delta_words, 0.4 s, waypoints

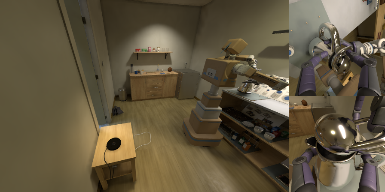R 1438 430 1271, 15 42 89, 99 0 -16, 108, tips 0 -61 147, 0 63 147. L 1484 366 1276, -14 79 -60, -18 -62 -77, 48, tips 0 33 146, 0 -32 147. Base. Camera 615, 0 44 90, 100 0 0

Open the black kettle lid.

R up 1 near 1 tipaway 0 close 15t500534500i500453501 L right 28 down 11 near 7 tipaway 0 close 1t500499500i500500500
